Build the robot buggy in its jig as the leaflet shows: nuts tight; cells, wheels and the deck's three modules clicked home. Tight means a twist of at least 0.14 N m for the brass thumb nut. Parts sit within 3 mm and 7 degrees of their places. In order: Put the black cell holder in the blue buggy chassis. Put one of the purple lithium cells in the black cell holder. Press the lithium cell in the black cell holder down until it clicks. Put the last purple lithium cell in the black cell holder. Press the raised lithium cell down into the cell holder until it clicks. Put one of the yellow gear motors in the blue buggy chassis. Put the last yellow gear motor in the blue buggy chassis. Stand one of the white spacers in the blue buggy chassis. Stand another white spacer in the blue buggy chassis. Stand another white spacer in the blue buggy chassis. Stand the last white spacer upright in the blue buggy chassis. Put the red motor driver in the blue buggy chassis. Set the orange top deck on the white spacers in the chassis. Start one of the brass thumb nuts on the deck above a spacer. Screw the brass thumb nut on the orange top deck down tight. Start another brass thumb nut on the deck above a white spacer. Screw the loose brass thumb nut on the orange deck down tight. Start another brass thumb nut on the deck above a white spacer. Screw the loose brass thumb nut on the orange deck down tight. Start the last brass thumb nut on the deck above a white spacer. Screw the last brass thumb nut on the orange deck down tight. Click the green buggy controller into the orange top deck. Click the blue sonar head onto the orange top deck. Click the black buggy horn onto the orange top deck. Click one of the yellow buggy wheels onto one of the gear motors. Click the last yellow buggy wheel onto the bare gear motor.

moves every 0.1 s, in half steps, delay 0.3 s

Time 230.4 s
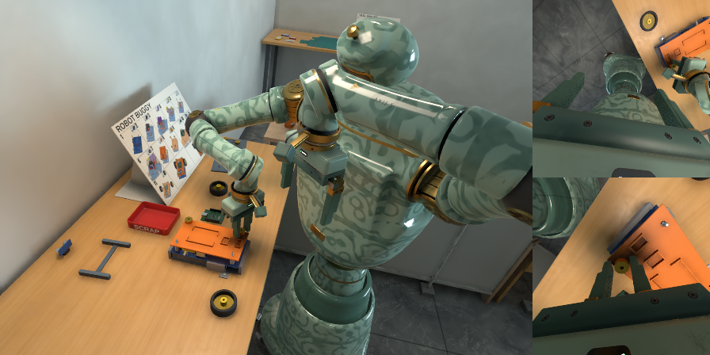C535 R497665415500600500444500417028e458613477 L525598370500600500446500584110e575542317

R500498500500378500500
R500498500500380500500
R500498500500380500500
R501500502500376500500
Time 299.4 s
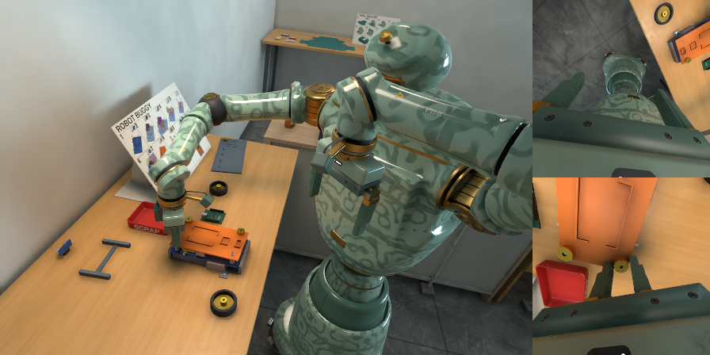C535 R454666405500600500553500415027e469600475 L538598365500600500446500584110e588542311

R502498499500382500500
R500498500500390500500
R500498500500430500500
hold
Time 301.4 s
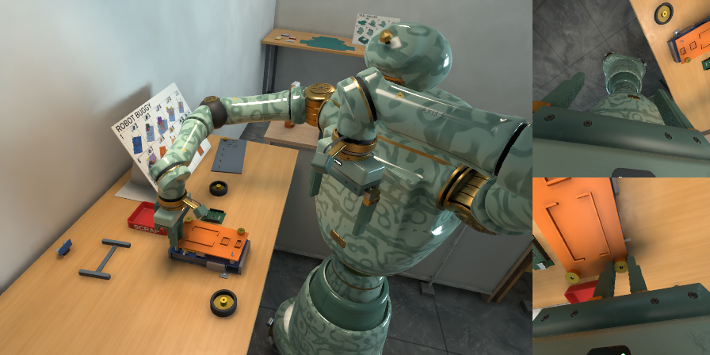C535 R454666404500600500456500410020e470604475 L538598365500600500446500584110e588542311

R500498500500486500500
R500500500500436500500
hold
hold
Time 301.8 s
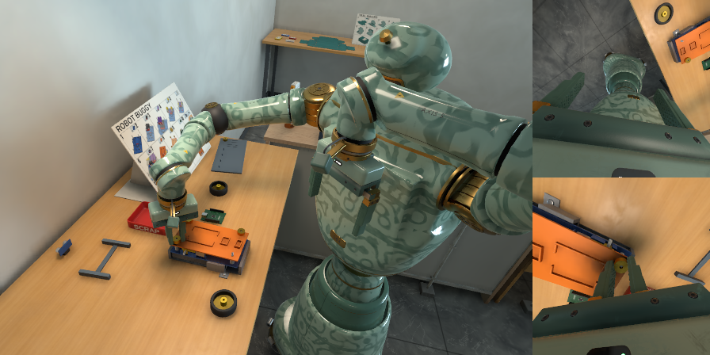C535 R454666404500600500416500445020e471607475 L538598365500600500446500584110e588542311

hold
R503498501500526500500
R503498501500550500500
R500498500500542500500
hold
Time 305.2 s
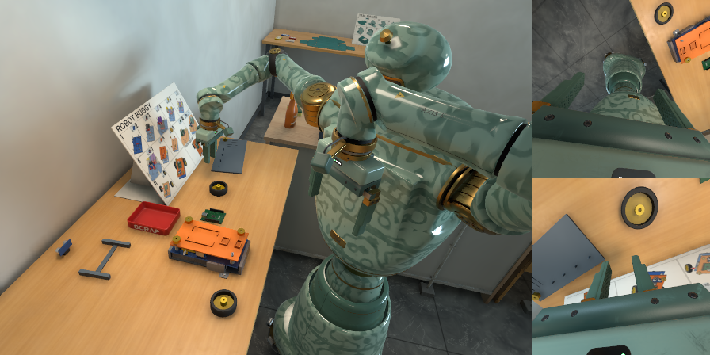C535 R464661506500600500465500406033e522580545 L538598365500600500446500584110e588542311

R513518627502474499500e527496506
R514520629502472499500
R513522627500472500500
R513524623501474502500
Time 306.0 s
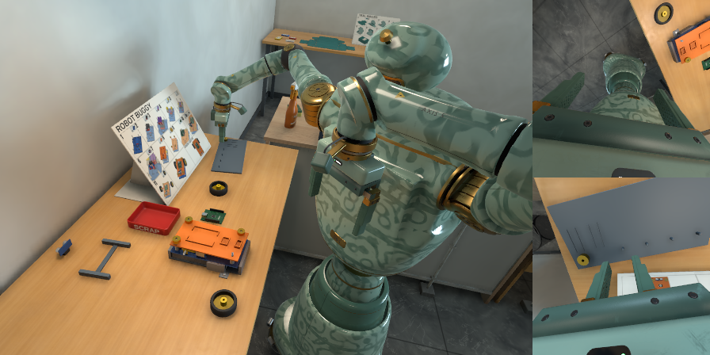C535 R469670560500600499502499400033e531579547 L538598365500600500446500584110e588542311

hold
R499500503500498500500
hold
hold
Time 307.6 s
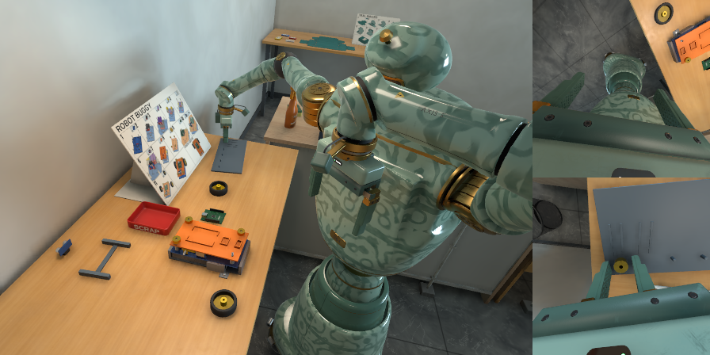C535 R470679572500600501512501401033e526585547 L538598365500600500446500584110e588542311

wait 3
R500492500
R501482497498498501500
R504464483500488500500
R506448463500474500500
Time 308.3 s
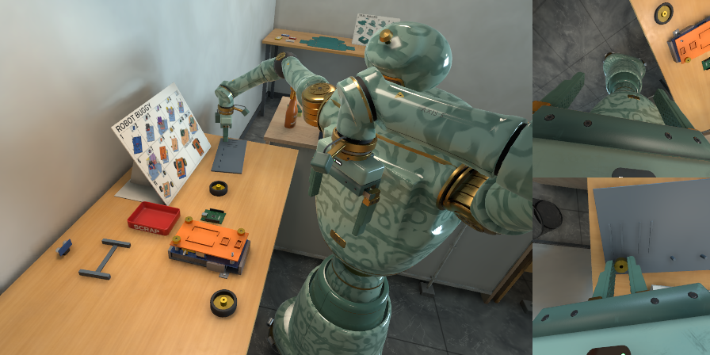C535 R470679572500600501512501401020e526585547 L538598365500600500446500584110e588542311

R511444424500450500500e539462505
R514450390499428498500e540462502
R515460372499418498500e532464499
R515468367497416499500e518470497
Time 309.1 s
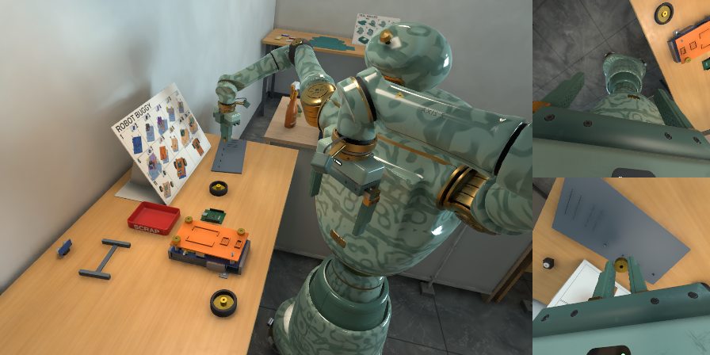C535 R474662537499600501579501439020e537572547 L538598365500600500446500584110e588542311

R517488362497418499500e450506491
R516490360499416498500e437518490
R517490362499416498500e424530485
R518492364499416498500e412544477
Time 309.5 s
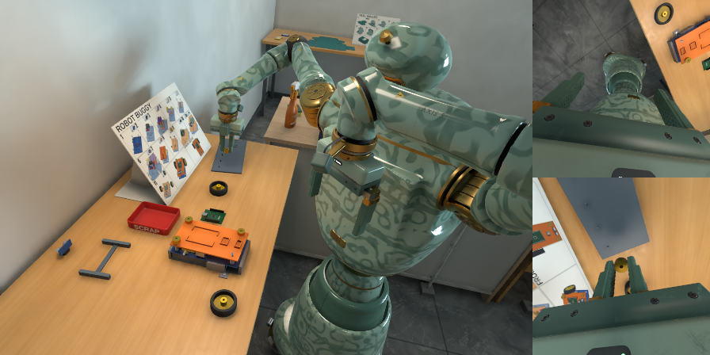C535 R477659508499600501600501495020e530571546 L538598365500600500446500584110e588542311

R517494362499416498500
R516496365497418499500
R516496365497418499500
R516496365500418500500
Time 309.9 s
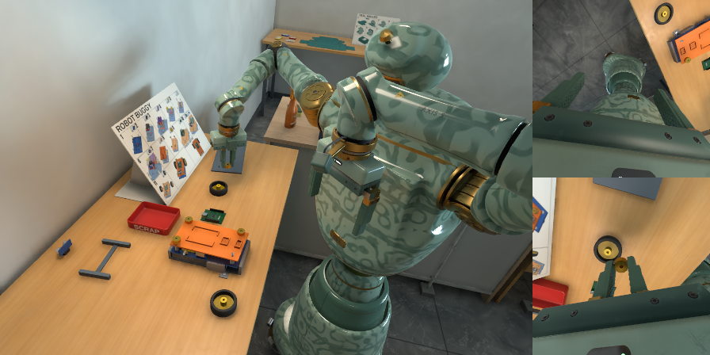C535 R481657479500600501585500553020e512580541 L538598365500600500446500584110e588542311

R517498362500416500500e394598389
R516498360500416500500e402574372
R518500360498416501500e416554360
R518500364500418500500
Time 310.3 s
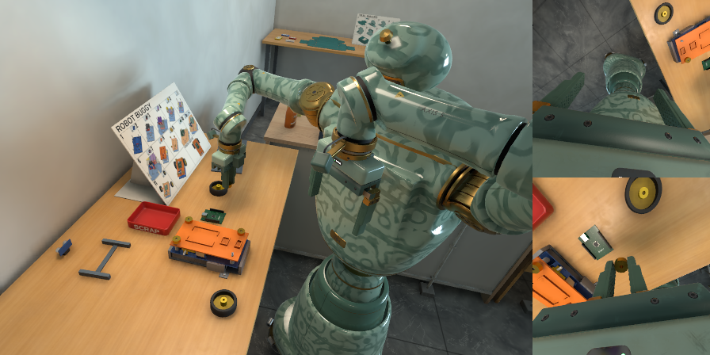C535 R484657451500600500540500592020e489599524 L538598365500600500446500584110e588542311

R518502364499416498500
R517504362497416499500
R519506366497418499500
R517506377498426501500
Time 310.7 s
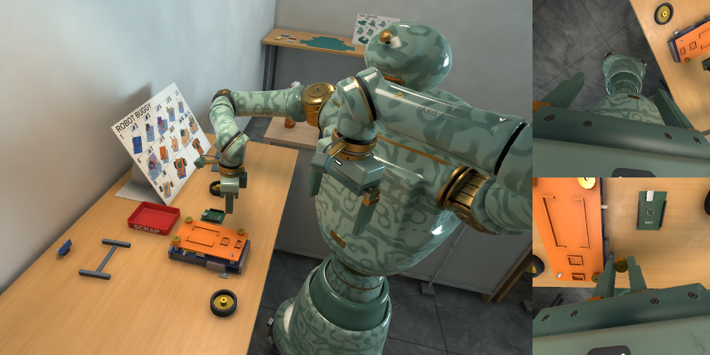C535 R487657423500600501480499598020e474607493 L538598365500600500446500584110e588542311

R512504406498442501500e494480405
R508504438498462501500e498482440
R503502472497482499500
hold
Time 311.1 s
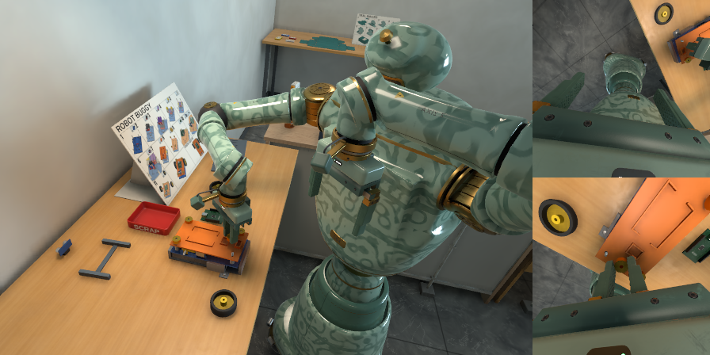C535 R491658398500600501434499575020e470605467 L538598364500600500446500584110e588542311

hold
hold
hold
R503502503
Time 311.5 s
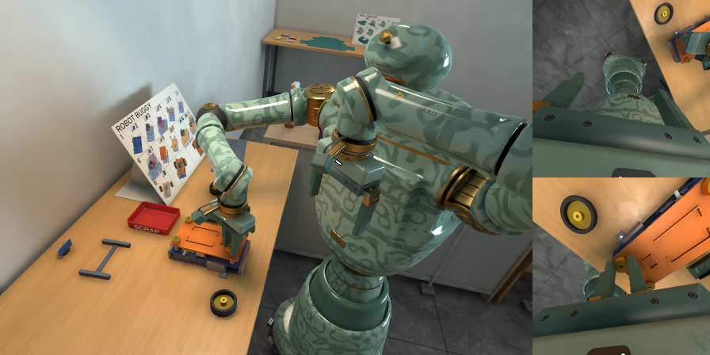C535 R491658394500600500428500569020e470604464 L538598365500600500446500584110e588542311

R505506507
R504508509
R504506509
R505508507
R504510505
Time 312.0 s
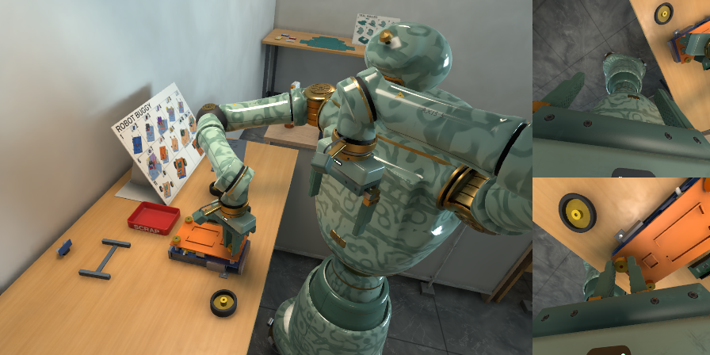C535 R492660395500600500428500569020e470605465 L538598365500600500446500584110e588542311

R501510502
R500510500
R499510498
R499508498
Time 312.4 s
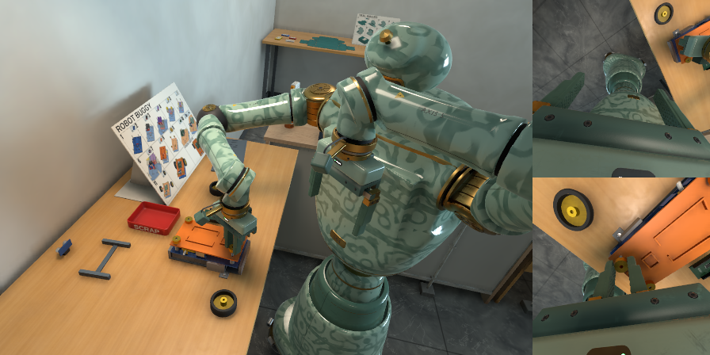C535 R492662396500600500428500569020e470606466 L538598365500600500446500584110e588542311

R500504500
R501504502
R501504502
R500506500e498490496
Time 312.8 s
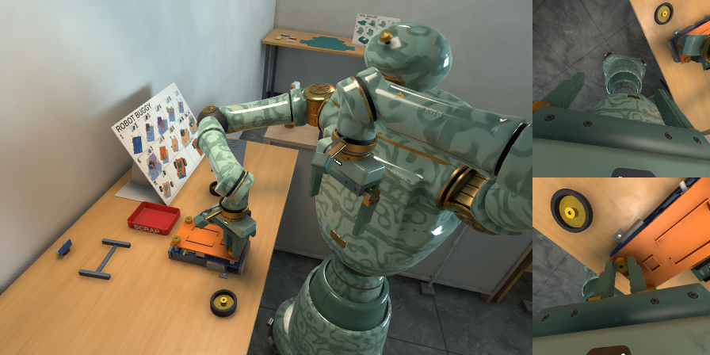C535 R492663396500600500428500569020e471607466 L538598365500600500446500584110e588542311

R500506500e497486497
hold
hold
hold
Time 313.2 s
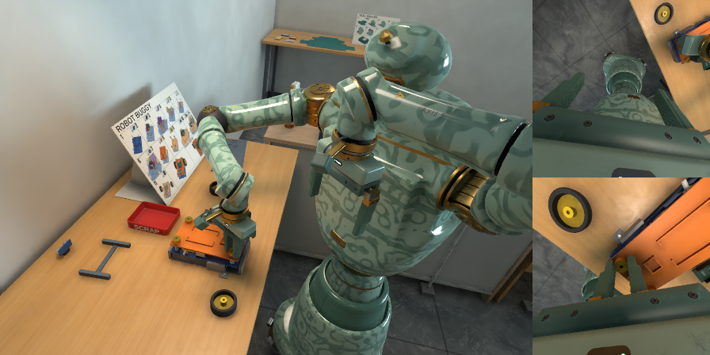C535 R492664396500600500428500569020e470605465 L538598365500600500446500584110e588542311

R500500500
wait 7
R500502500500548500500
R500504500500598500500
R500504500500620500500e510538502
R500504500500622500500
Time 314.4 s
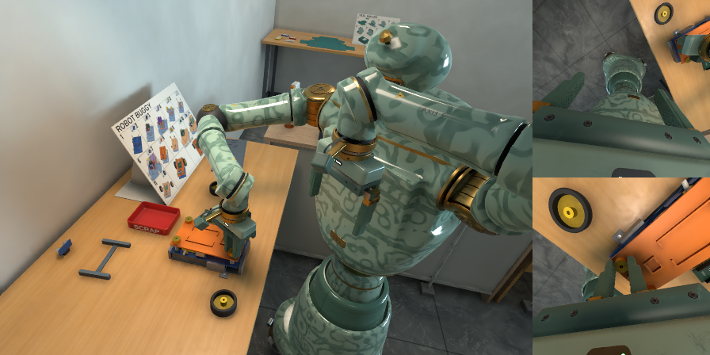C535 R492664396500600500430500571020e470606465 L538598365500600500446500584110e588542311

R500504500500622500500
R500504500500624500500e505520502
R500504500500622500500e503508501
R500504500500622500500e500502500
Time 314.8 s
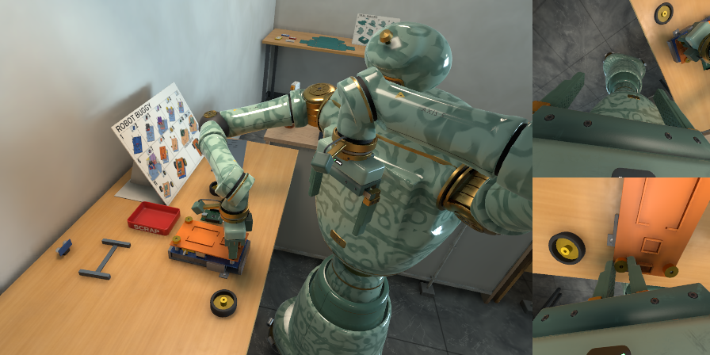C535 R492664396500600500508500600020e472613466 L538598365500600500446500584110e588542311

R500504500500622500500e500500500
R500504500500624500500e500502500
R499504498500624500500e502504499
R499504498498622501500e502504499
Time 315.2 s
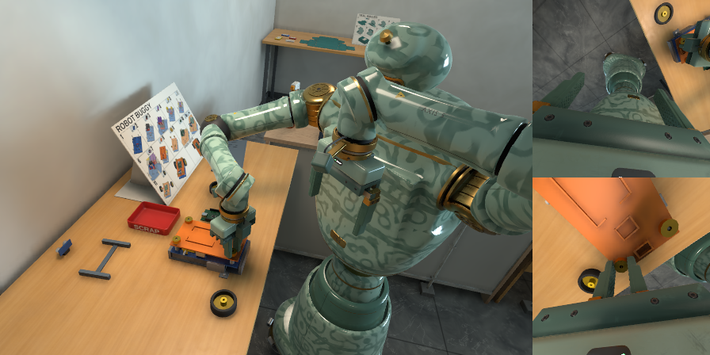C535 R492664396500600500587500549020e472613466 L538598365500600500446500584110e588542311

R499504498498622501500e501502502
R499504498500622500500e500502500
R497504499500622500500e500502500
R497504499498624501500e501502502
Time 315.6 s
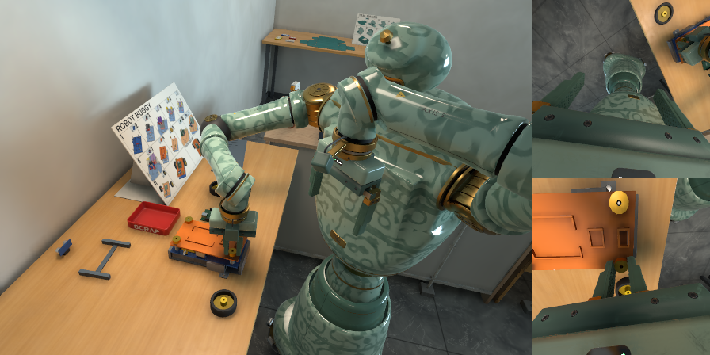C535 R492664396500600500593500464020e472613466 L538598365500600500446500584110e588542311

R497504499498624501500e501502502
R497504499500622500500e502506499
R497504499500622500500e502506499
R497504499498624501500e501502502
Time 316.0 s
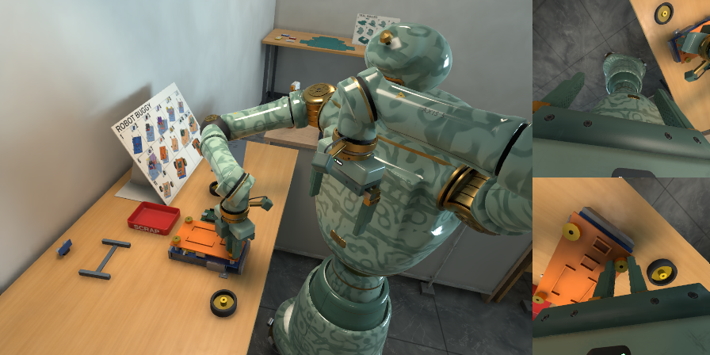C535 R492664396500600500532500405020e472613466 L538598365500600500446500584110e588542311

R497504499498622501500e500500500
R498504501500624500500e500500500
R498504501500624500500
R498504501500622500500e509522501
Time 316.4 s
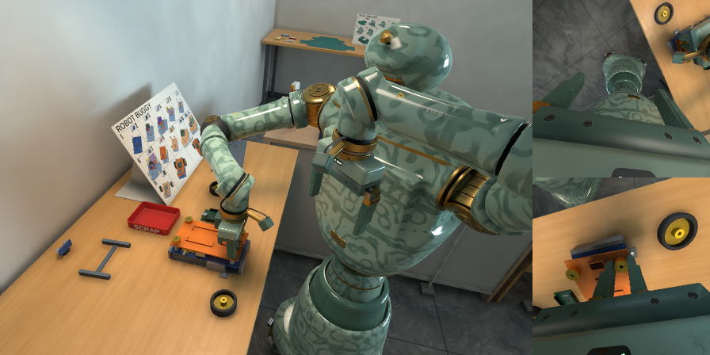C535 R492665396500600500458500409020e472613466 L538598365500600500446500584110e588542311

R498504501500624500500
R498504501500614500500
R498504501500574500500
hold
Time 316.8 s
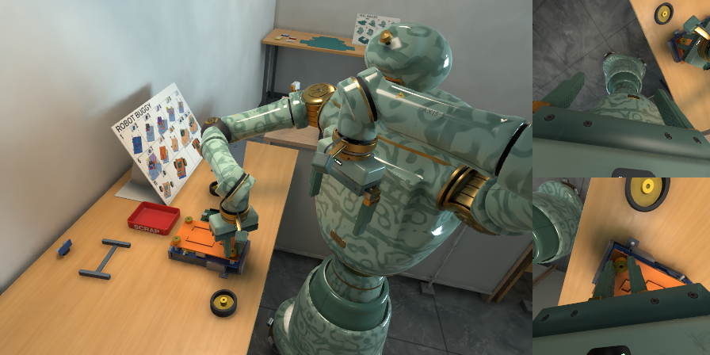C535 R492665396500600500403500475020e474617466 L538598365500600500446500584110e588542311

R498504501501506502500
hold
hold
R500500500500500500500
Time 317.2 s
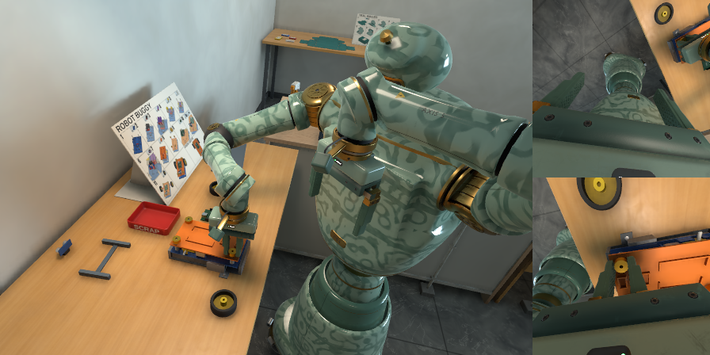C535 R492665396500600500402500518020e475620466 L538598365500600500446500584110e588542311

hold
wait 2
R498502501500452500510
R498502501500402500507
R501502502501378502500
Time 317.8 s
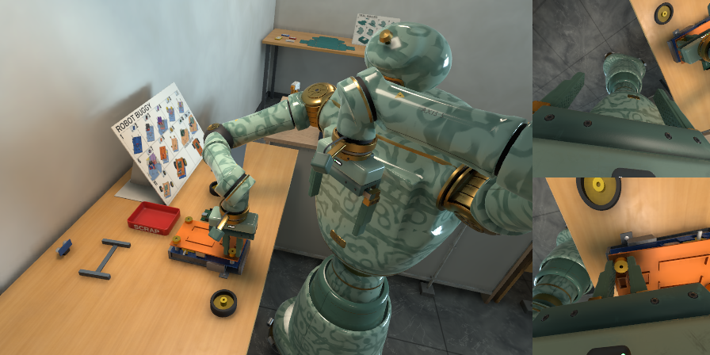C535 R492665396500600500402500518020e475620466 L538598365500600500446500584110e588542311

R501500502500378500500
R501498502500378500500
R500498500500376500500
R502500499500376500500
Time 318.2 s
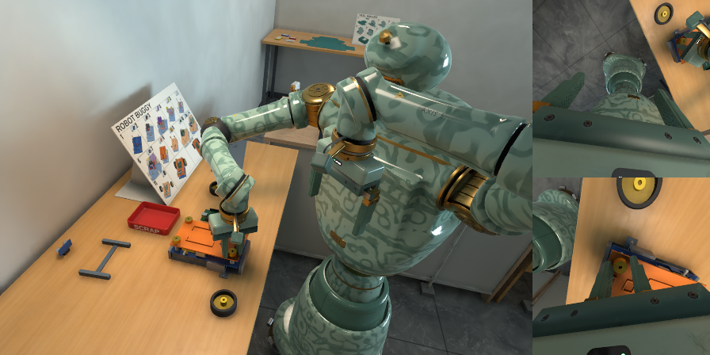C535 R492665396500600500417500444027e472613466 L538598365500600500446500584110e588542311

R503500501500378500500
R503498501500378500500
R500498500500376500500
R500498500500376500500
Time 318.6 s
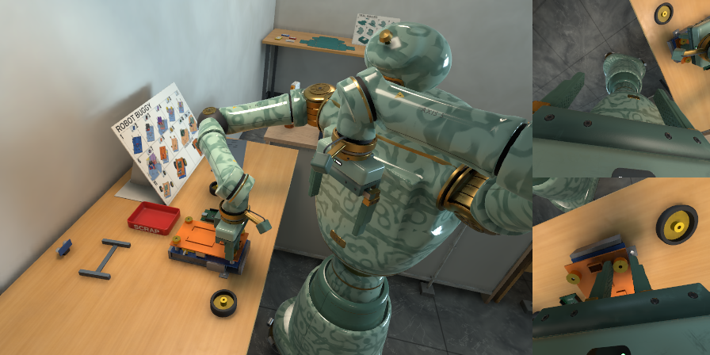C535 R492665396500600500490500400027e470605465 L538598365500600500446500584110e588542311

R500500500500378500500
R503498501500378500500
R503498501500378500500
R500498500500378500500
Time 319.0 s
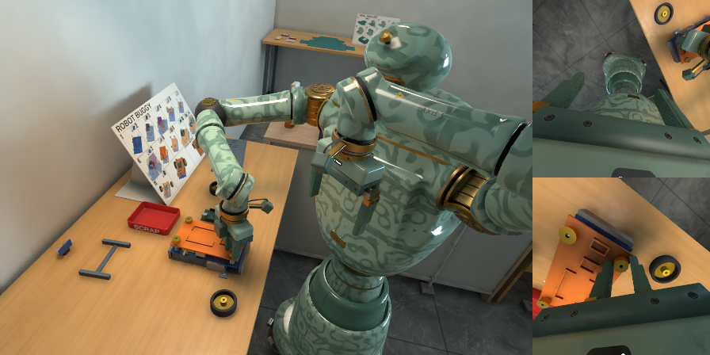C535 R492665396500600500571500430027e469598464 L538598365500600500446500584110e588542311

R500500500500376500500
R500500500500376500500
R500498500500378500500
R500498500500378500500
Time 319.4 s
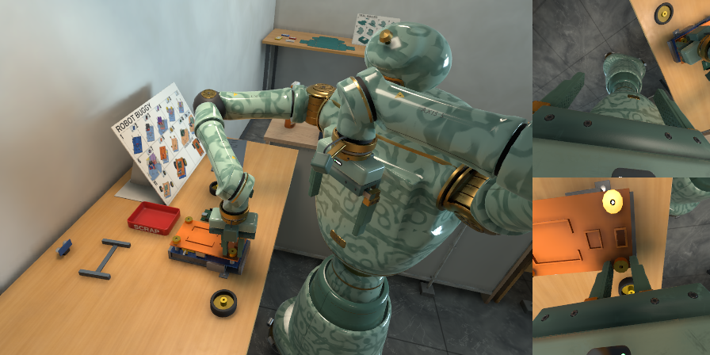C535 R492665396500600500599500511027e469592463 L538598365500600500446500584110e588542311

R503498501500378500500
R503498501500378500500
R500498500500378500500
R500500500500376500500
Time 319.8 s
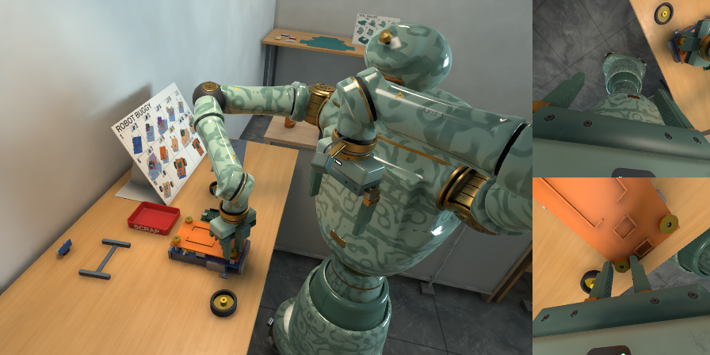C535 R492665396500600500554500584027e469586461 L538598365500600500446500584110e588542311

R500500500500376500500
R500500500500378500500
R502498499500378500500
R503498501500378500500
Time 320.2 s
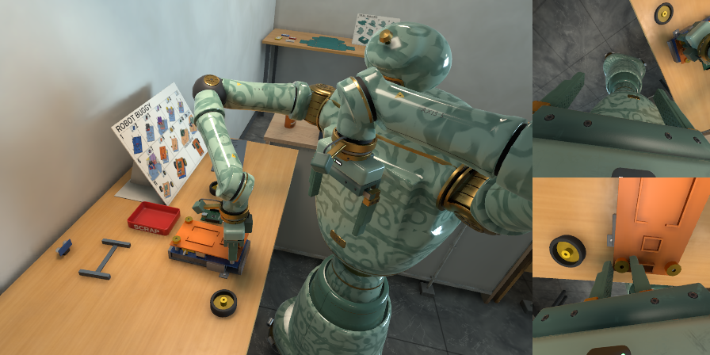C535 R492665396500600500469500595027e470581459 L538598365500600500446500584110e588542311

R501500502501386502500
R500498500500428500500
R500498500500472500500
hold
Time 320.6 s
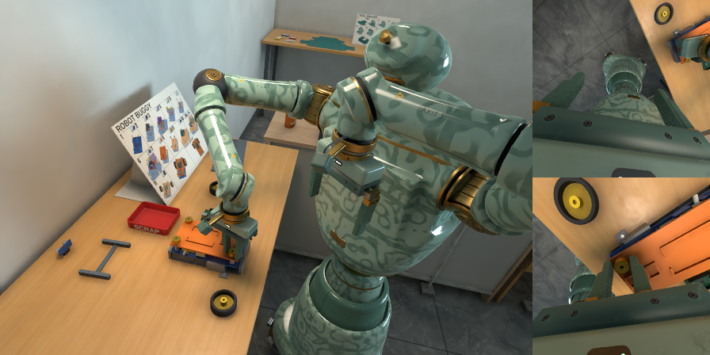C535 R492665396500600500407500538027e471576457 L538598365500600500446500584110e588542311

hold
R503500501500550500486
R503500501500600500500
R501500502500622500500
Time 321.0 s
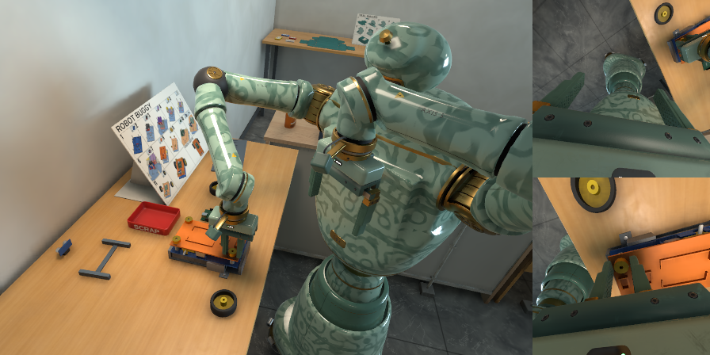C535 R492665396500600500403500526027e471576457 L538598365500600500446500584110e588542311

R500500500500622500500
R500500500500622500500
R502500499500624500490
R502500499499622498500
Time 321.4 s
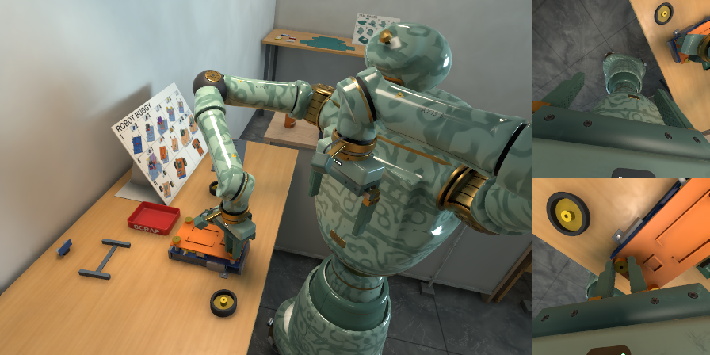C535 R492665396500600500450500586021e470579458 L538598365500600500446500584110e588542311

R502500499499622498500
R502500499500622500500
R502500499500622500500
R502500499498622501500
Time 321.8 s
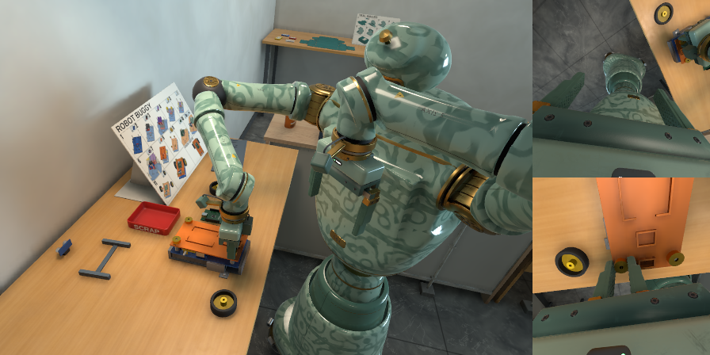C535 R492665396500600500536500593021e469584460 L538598365500600500446500584110e588542311

R501500497498624501500
R499500498498624501500
R499500498498622501500
R499500498498622501500
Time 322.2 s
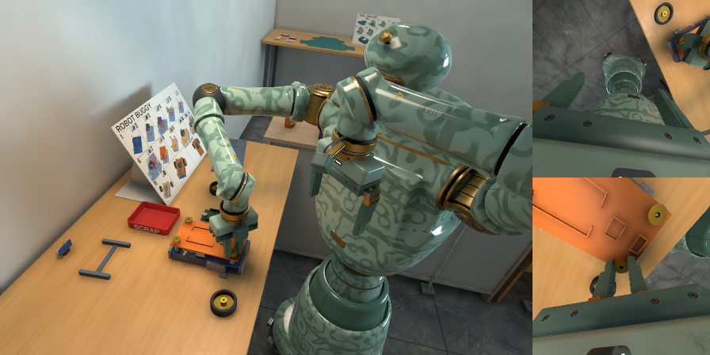C535 R492665396500600501595500532021e469590462 L538598365500600500446500584110e588542311

R499500498498622501500
R499500498498622501500
R499500498498622501500
R499500498498622501500
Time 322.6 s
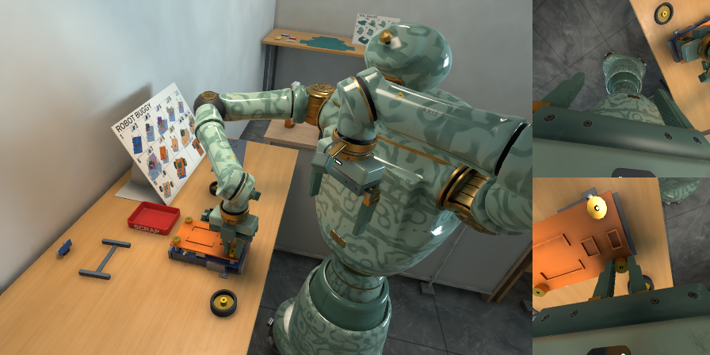C535 R492665396500600500585500447021e469596464 L538598365500600500446500584110e588542311

R497500499498622501500
R497500499500624500500
R497500499500624500500
R497500499500624500500
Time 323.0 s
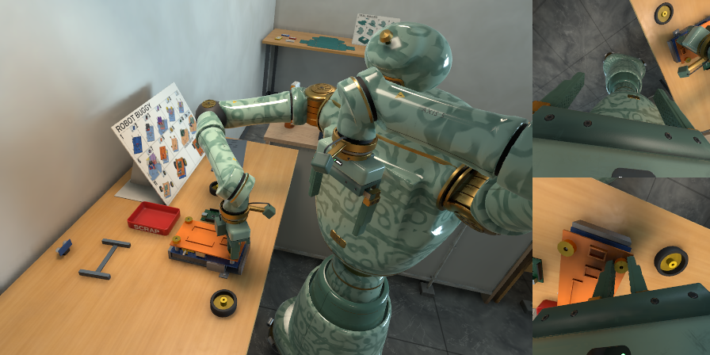C535 R492665396500600500513500401021e470603465 L538598365500600500446500584110e588542311

R498500501500624500500
R498500501500622500500
R498500501501622502500
R498500501501622502500
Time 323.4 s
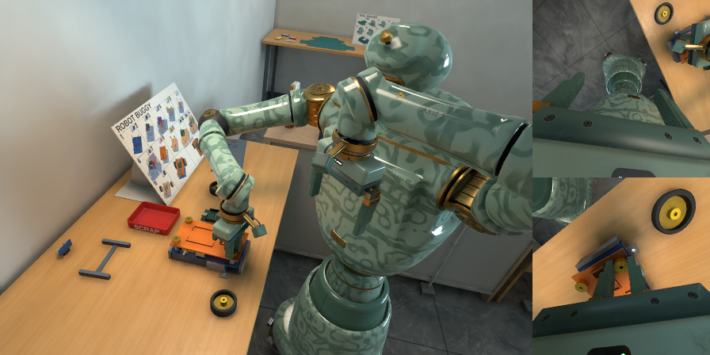C535 R492665396500600500431500428021e472611466 L538598365500600500446500584110e588542311

R498500501498614501500
R498500501498574501500
hold
R498500501500504500500
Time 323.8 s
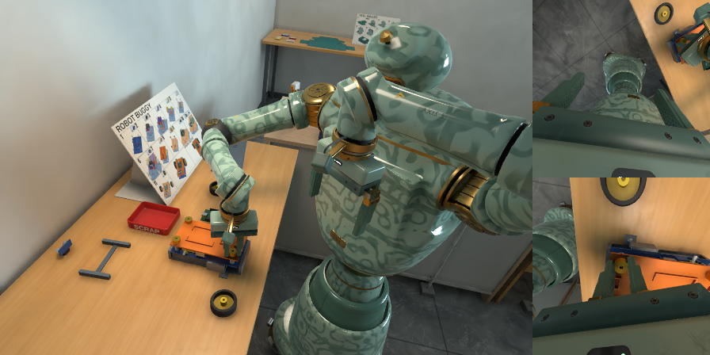C535 R492665396500600500400500505021e474618466 L538598365500600500446500584110e588542311

hold
R500500500500500500500
hold
hold
hold
